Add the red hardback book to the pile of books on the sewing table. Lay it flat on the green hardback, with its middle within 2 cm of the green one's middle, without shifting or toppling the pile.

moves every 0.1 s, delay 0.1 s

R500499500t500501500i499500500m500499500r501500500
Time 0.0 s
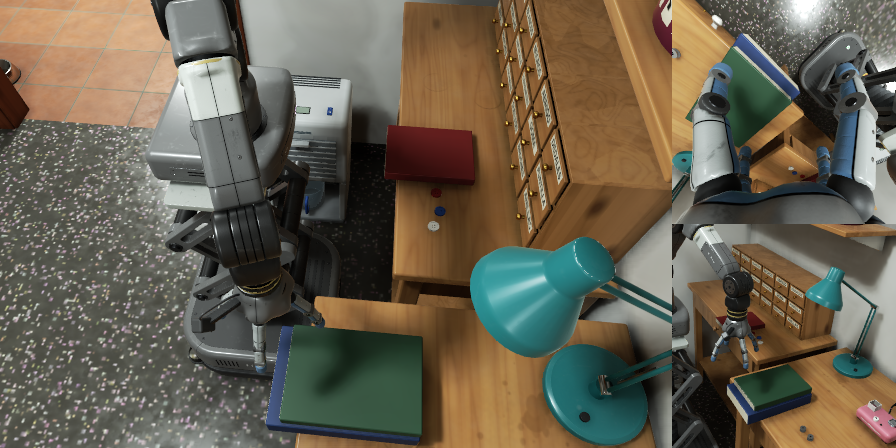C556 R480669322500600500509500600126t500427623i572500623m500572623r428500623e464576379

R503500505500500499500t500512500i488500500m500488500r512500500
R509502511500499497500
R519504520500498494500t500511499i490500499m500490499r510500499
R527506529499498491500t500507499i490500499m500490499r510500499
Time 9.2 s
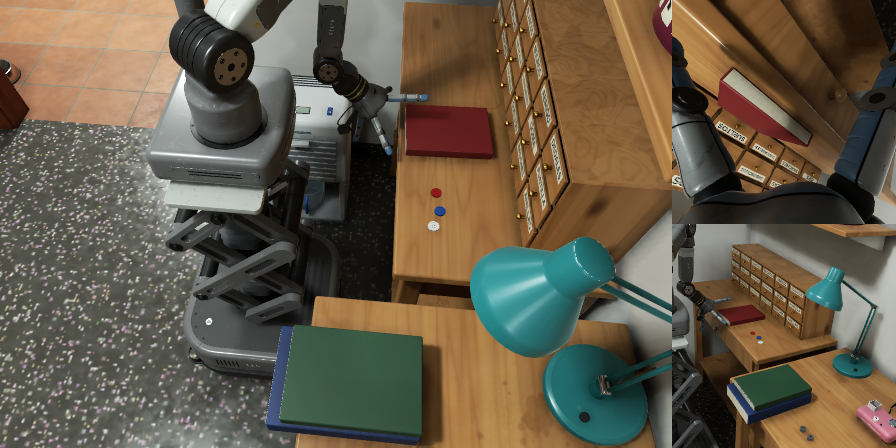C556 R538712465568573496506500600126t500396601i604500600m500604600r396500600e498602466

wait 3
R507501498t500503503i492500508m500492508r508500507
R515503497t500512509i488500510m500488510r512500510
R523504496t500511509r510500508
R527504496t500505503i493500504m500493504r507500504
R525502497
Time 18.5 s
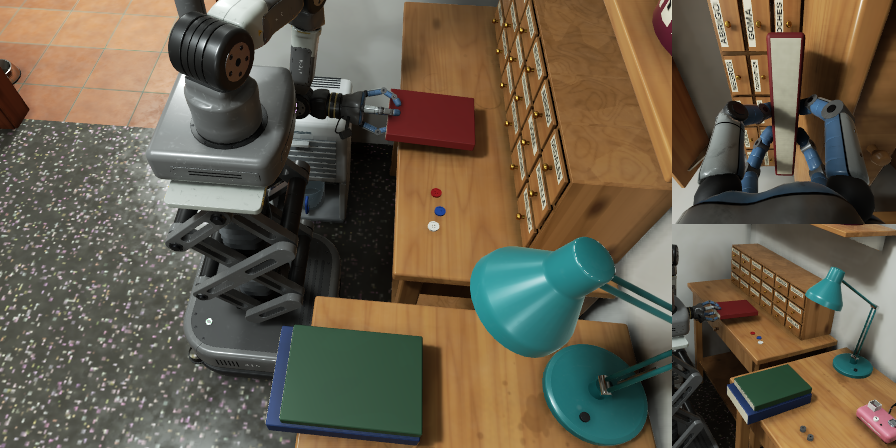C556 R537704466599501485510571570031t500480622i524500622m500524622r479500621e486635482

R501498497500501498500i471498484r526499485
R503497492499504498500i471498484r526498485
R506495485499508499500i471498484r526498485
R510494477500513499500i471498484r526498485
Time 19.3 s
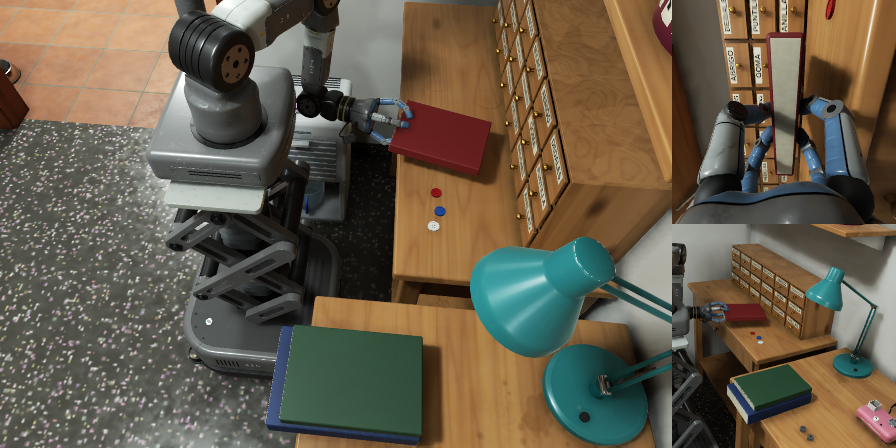C556 R543702451592500461527571565031t500480622i524500622m500524622r479500621e494633477

R503489446500515499500i471498484m501472485r526498484
R499489445500513498500i471497484m501472485r526498484
R497489446499510498500i471497484m501472485r526497484
R495489446499508499500i471497484m501472485r526497484
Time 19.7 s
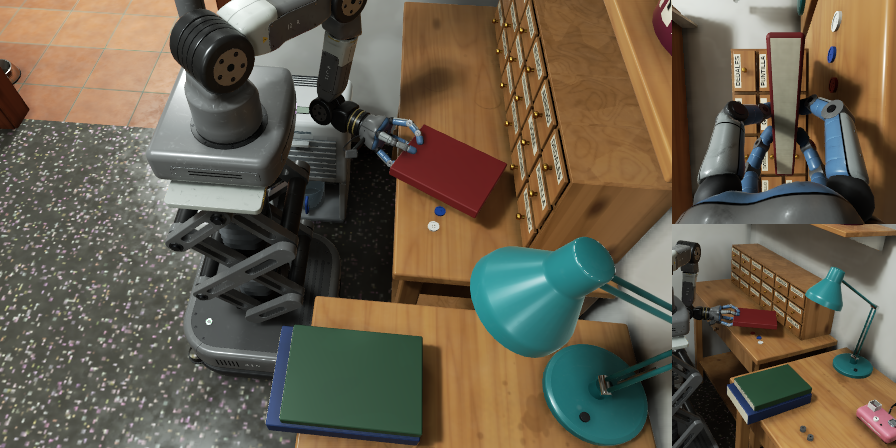C556 R545697426580500440543570557031t500480622i524500622m500524622r479500621e508629463

R495489445499507499500i471497484m501472485r526497484
R495488445499506499500i471497484m501472485r526497484
R495488446499506499500i471497484m501472485r526497484
R496489446500505499500i471497484m501472485r526497484
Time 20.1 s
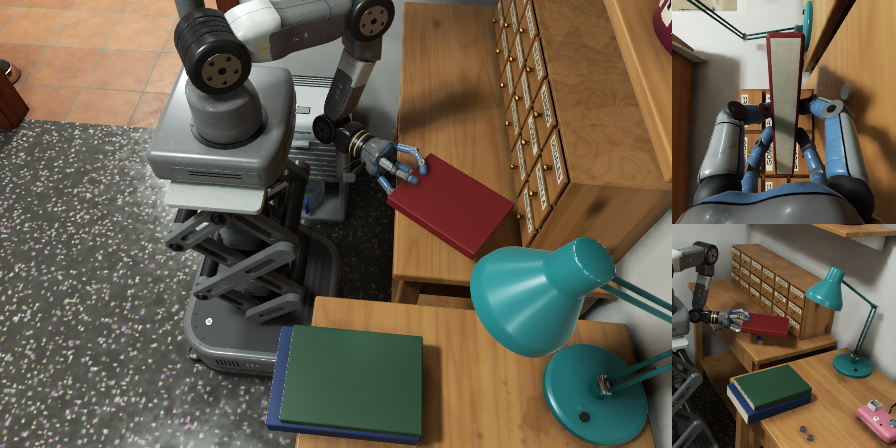C556 R543693402574499433548571552031t500480622i524500622m500524622r479500621e518627443

R496488445499504498500i471497484m501472485r526497484
R495487445499504498500i471497484m501472485r526497484
R494487445i471497484m501472485r526497484
R493488445i471496484m501472485r526497484
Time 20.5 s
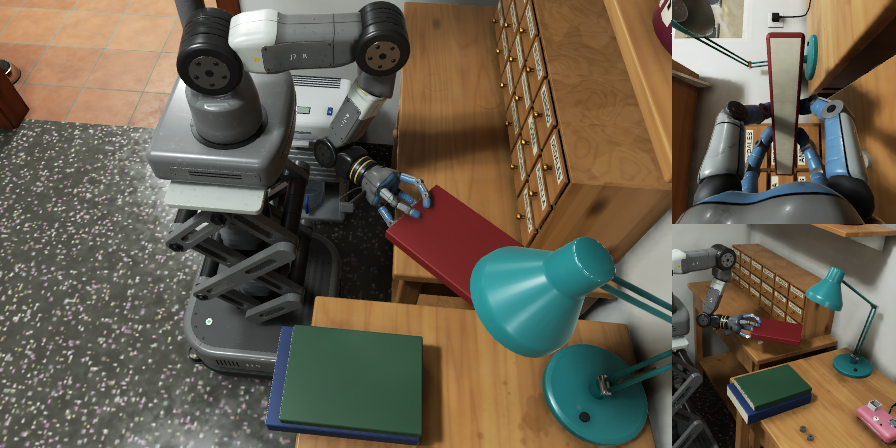C556 R542689381570499429551571549031t500480622i524500622m500524621r479500621e521624421

R490489445499498499500i471496484m501472485r526496484
R487489446499496499500i471496484m501472485r526496484
R480490448499494499500i471496484m501473485r526496484
R473492451498491499500i471496484m501473486r526496484
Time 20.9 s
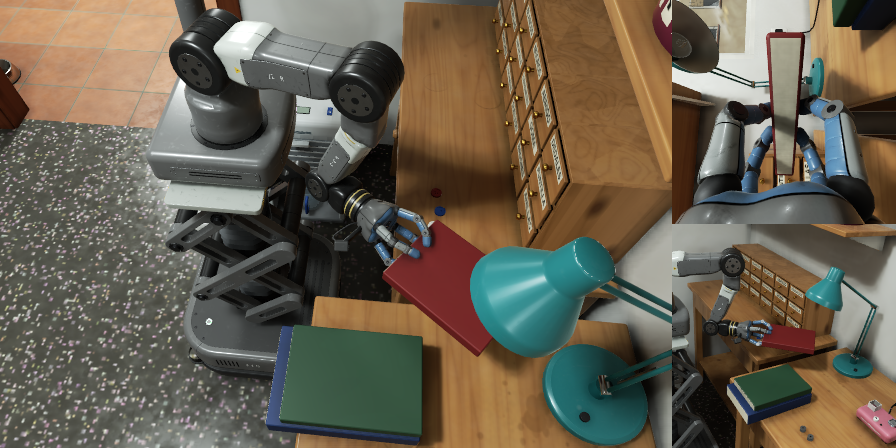C556 R539685358572499430550570550031t500480622i524500622m500524621r479500621e512619390

R465494455498488499500i471496484m501473486r526496484
R458495461499486499500i471496484m501473486r526496484
R453496467499485499500i470496484m501473486r526496484
R450497472499485499500i471496484m501473486r526496484
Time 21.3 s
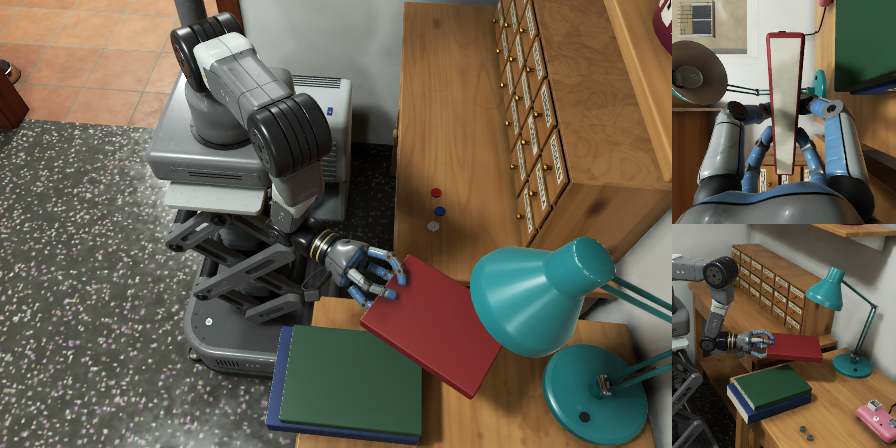C556 R525683338582498442542570557031t500480622i524500622m500524621r480500621e483616362

R449499475499485499500i471496484m501473486r526496484
R448501476499485500500i471496484m501473486r526496484
R448505476499485500500i471496484m501473486r526496484
R449508476499486499500i471496484m501473486r526496484
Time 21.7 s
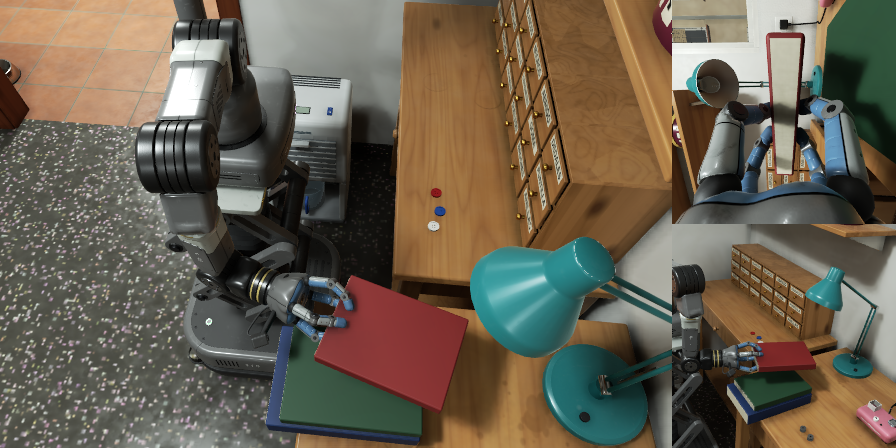C556 R504683327592497462529571565030t500480622i524500622m500524621r480500621e451616354

R452511478499487500500i471496484m501473486r526496484
R456514480499488500500i471496484m501473486r526496484
R463514484500490500500i471496484m502473486r526496484
R474512488500493499500i470496484m502473486r526496484
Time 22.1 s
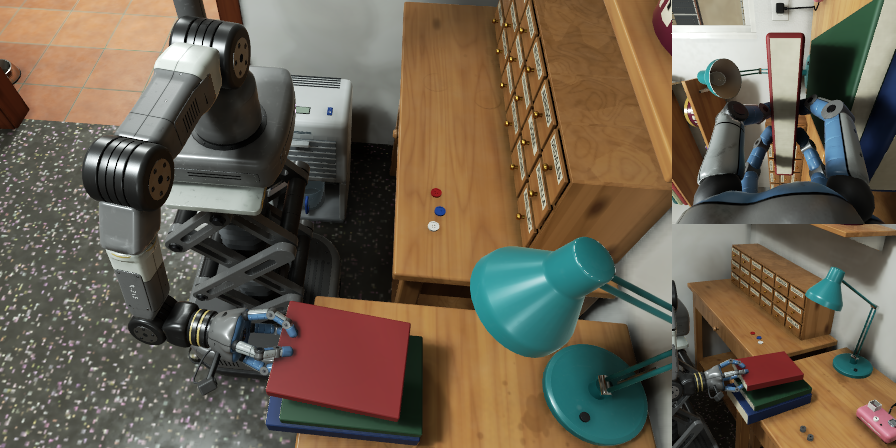C556 R483688318598497482515571569031t500480622i524500622m500524622r480500621e434627356

R485508493i470496484m502473486r526496484
R494503497499499499500i470495484m502473486r526496484
Rt500519489i470495483m502474486r526495483
Ri470495483m502474486r526495483
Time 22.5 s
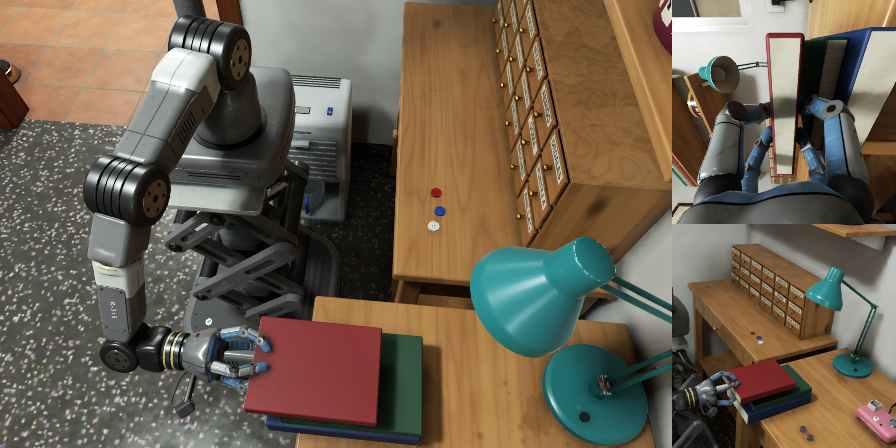C556 R475692314599497489510571570031t500480622i524500622m500524622r479500621e430637357

R501498501500501499500i470495483m502474486r526495483
Ri470495483m502474486r526495483
Ri470495483m502474486r526495483
R500501502i470495483m502474486r526495483
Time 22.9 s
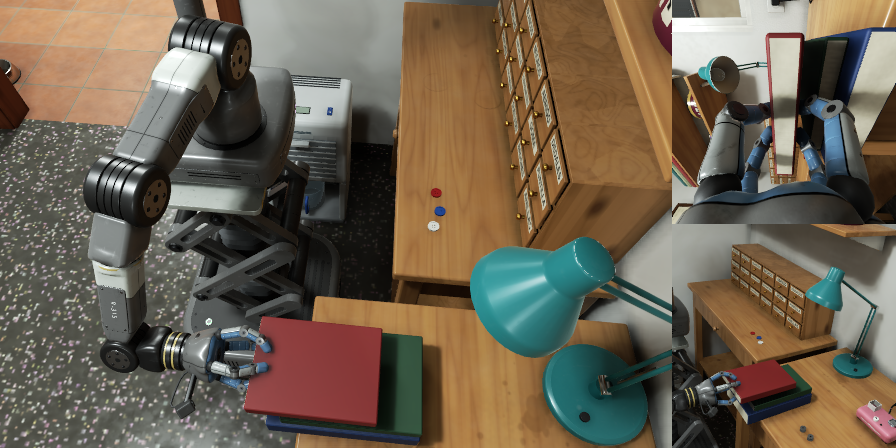C556 R476692314599497488510571570031t500480622i524500622m500524622r479500621e430637357

R501506503i470495483m502474486r526495483
R502509504i470495483m502474486r526495483
R502509504i470495483m502474486r526495483
R501507503i470495483m502474486r526495483
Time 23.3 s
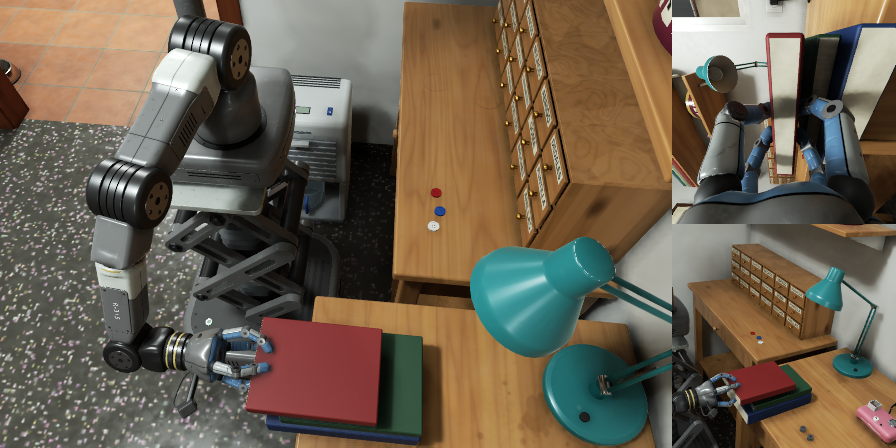C556 R476695315599497488510571570031t500480622i524500622m500524622r479500621e430639357

R500506501i470495483m502474486r526495483
R500505501500500500500t500510495i484497493m501486494r514498493
Rt500501500i499500500m500499500r501500500
Rt500498500i502500500m500502500r498500500
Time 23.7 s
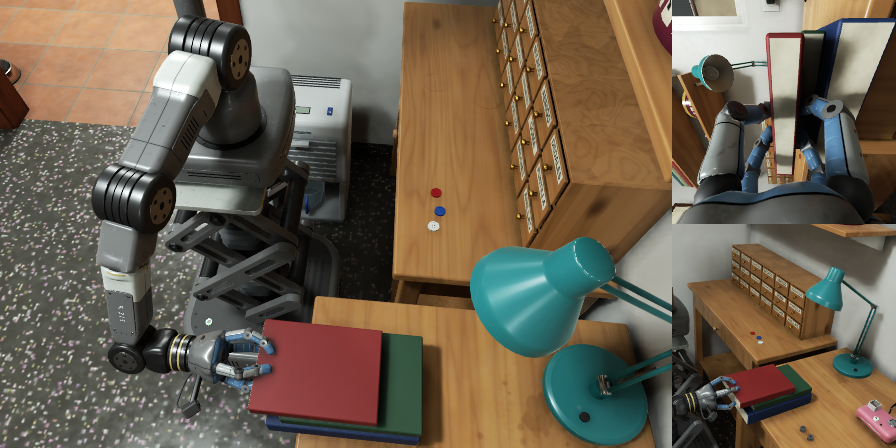C556 R476698316599497488510571570031t500480622i524500622m500524622r479500621e430643358

R500499501t500496500i504500500m500504500r496500500
Rt500491500i506500500m500507500r493500500
Rt500490500i508500501m500508501r491500501
hold
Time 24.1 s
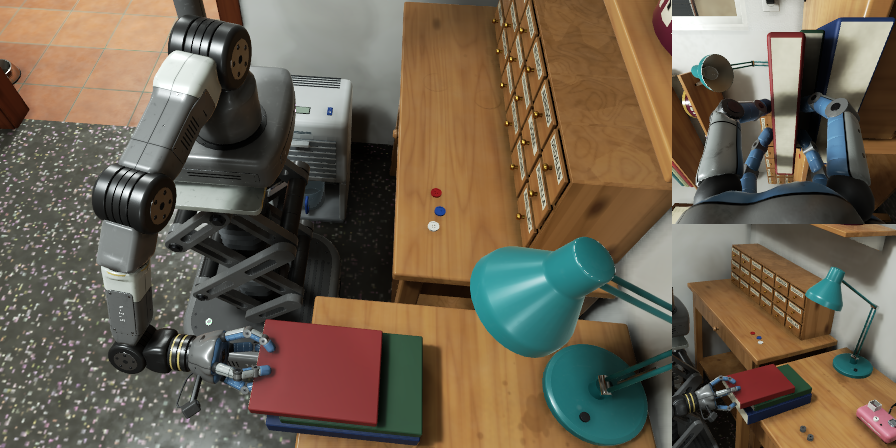C556 R476698316599497488510571570047t500471623i531500622m500531622r473500622e430643358

Rt500497500i501500501m500501501
hold
Rm500498500
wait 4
R500499501
hold
R500499501
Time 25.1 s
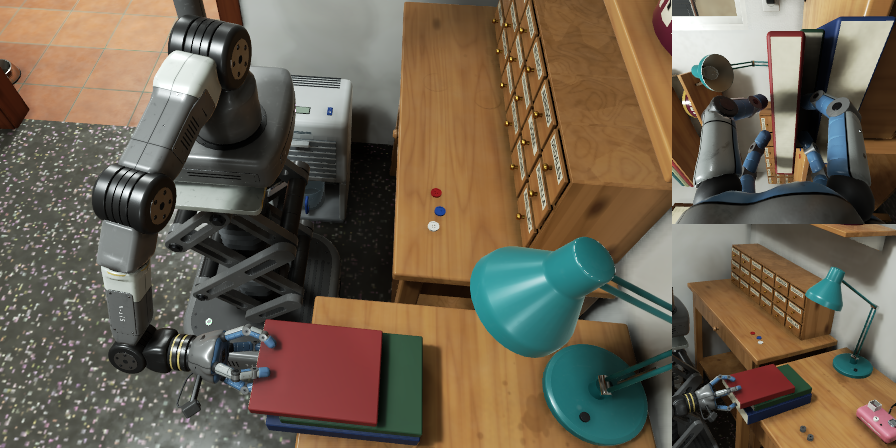C556 R476699316599497488510571570051t500468623i532500623m500532623r468500623e430643358

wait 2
R492499502
R483499502
R478496502500499502500
R478492500500499504500
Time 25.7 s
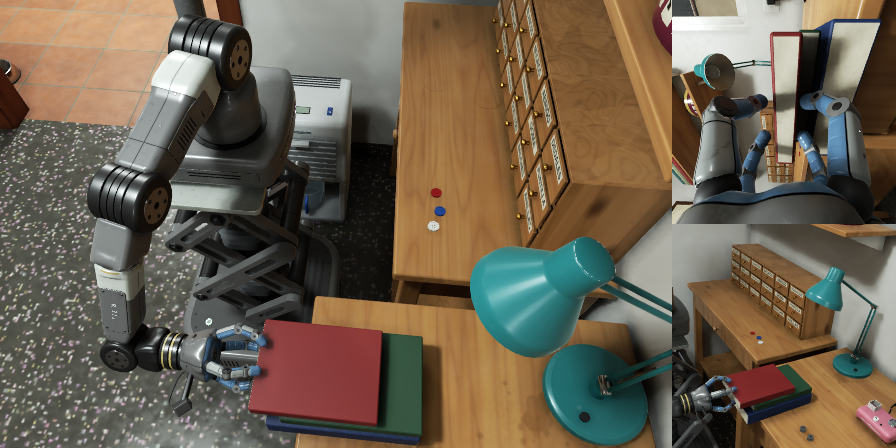C556 R471698316599497488510571570051t500468623i532500623m500532623r468500623e428643359

R486485497501499507500
R498481495502499508500
R510486496501499506500
R518494497500499503500
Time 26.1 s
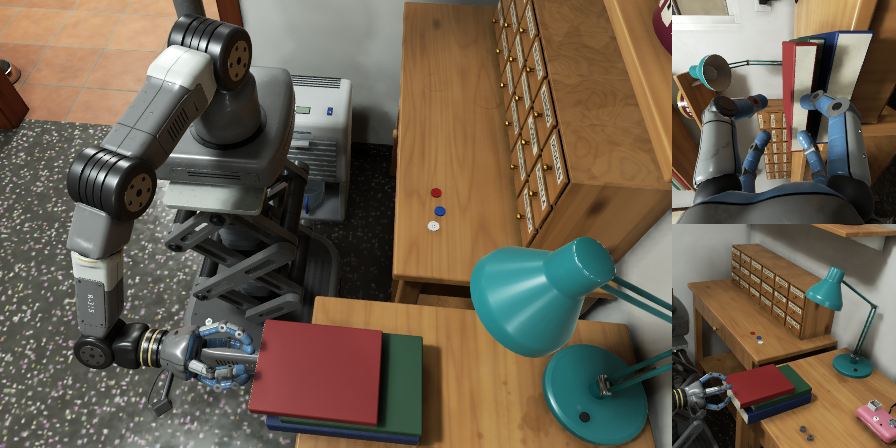C556 R468693315599508490502571571051t500468623i532500623m500532623r468500623e426633358

R521498498
R521498499
R521499499
R521499498
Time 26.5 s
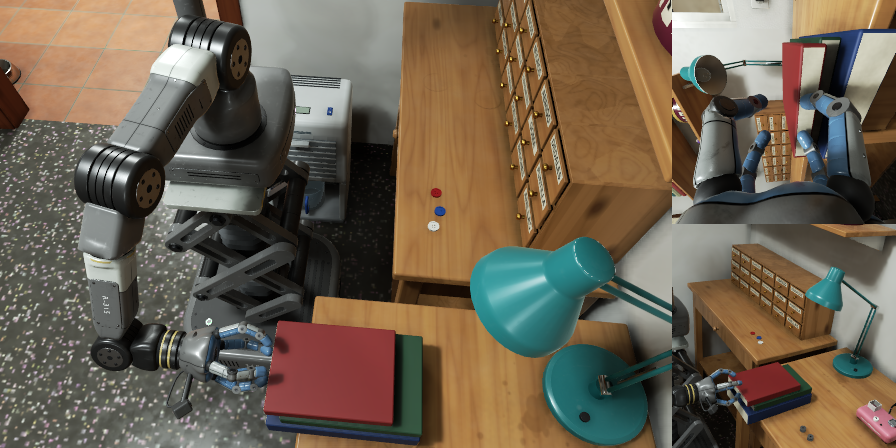C556 R476692314599509491501571571051t500468623i532500623m500532623r468500623e430631357

R519499498
R517499499
R510499500
R504499500
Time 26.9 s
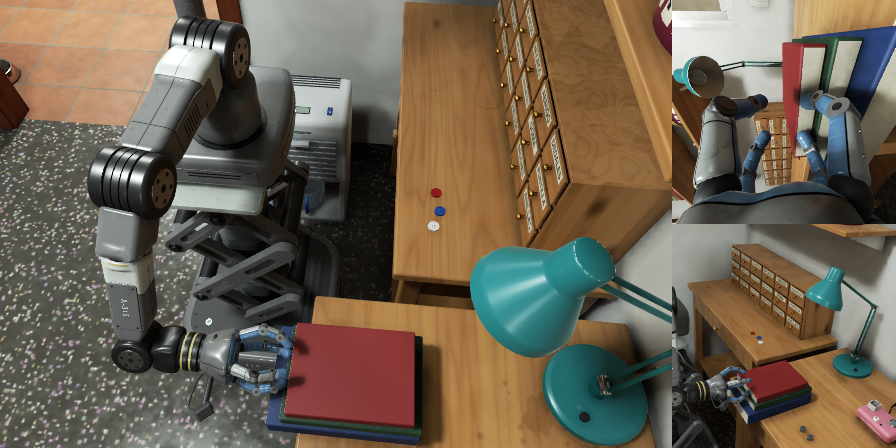C556 R484692313599509491500571571051t500468623i532500623m500532623r468500623e435630355

hold
hold
R494498501
R487496502
R479491503
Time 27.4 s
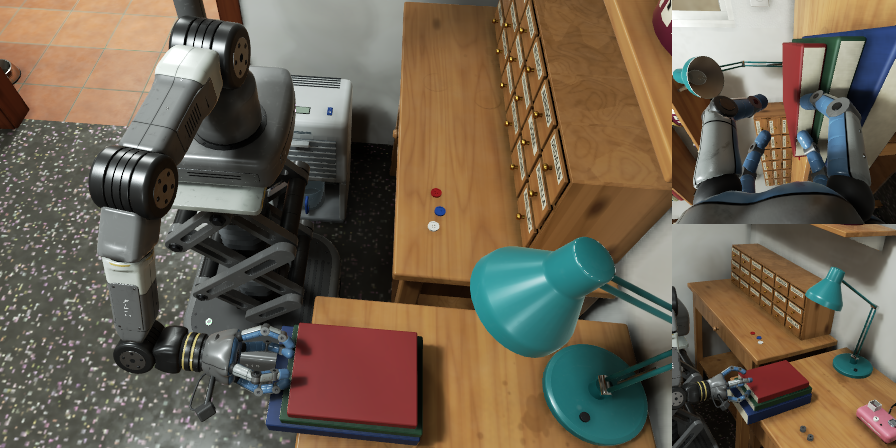C556 R483692313599509491501571571051t500468623i532500623m500532623r468500623e435630355

R474487504t500493501i507500500m500507501r493500501
R472483504t500482501i519500500m500519501r481500501
R475481503t500482500i519500500m500519500r481500500
R481483502
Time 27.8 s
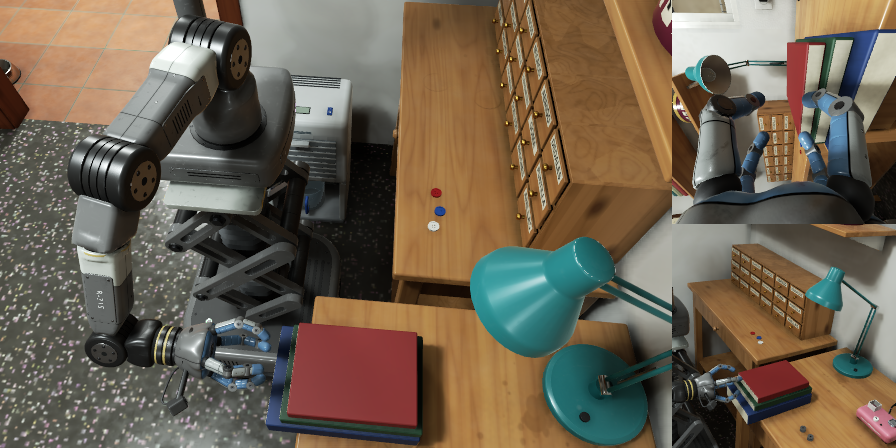C556 R471686315599509490501571571072t500457624i542500624m500542624r458500624e427625358

R487488502
R494493501t500498500
Rr499500500
R500499501
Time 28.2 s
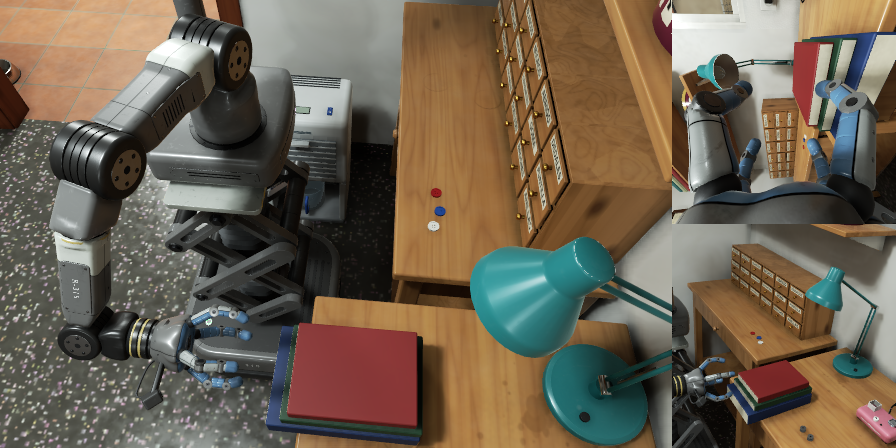C556 R466682315599509491501571571089t500448623i551500623m500552623r449500623e425623359

hold
hold
hold
hold
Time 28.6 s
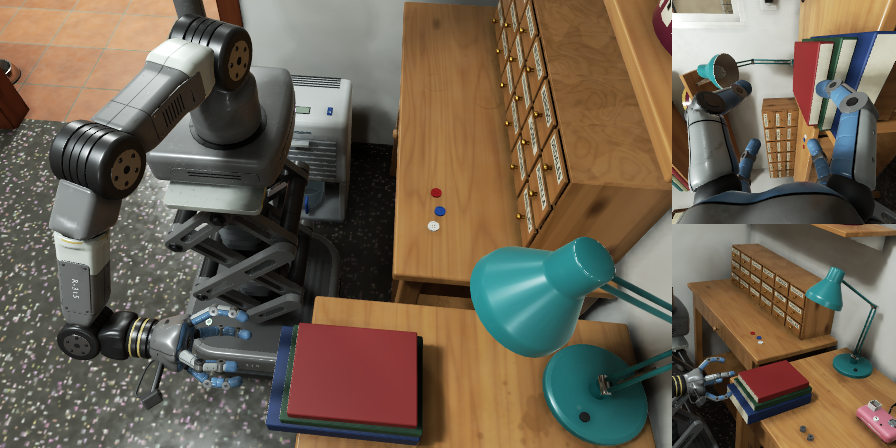C556 R466682315599508491501571571090t500448623i551500623m500552623r448500623e425623359

hold
hold
hold
hold
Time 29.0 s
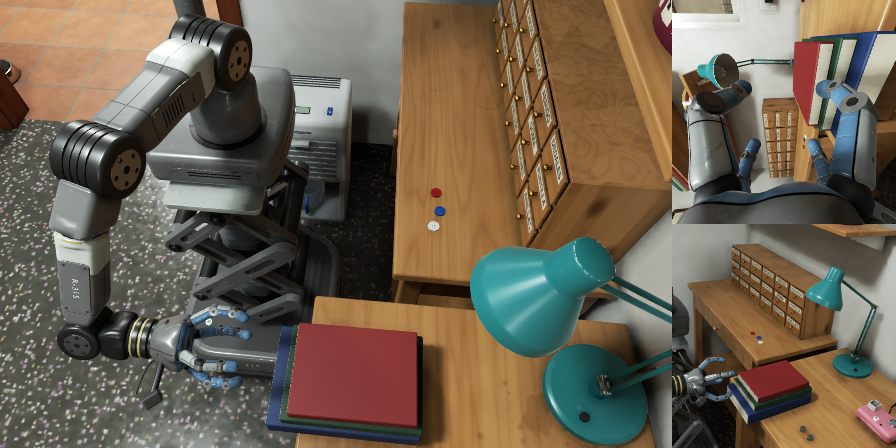C556 R466682315599508491501571571090t500448623i551500623m500552623r448500623e425623359

done
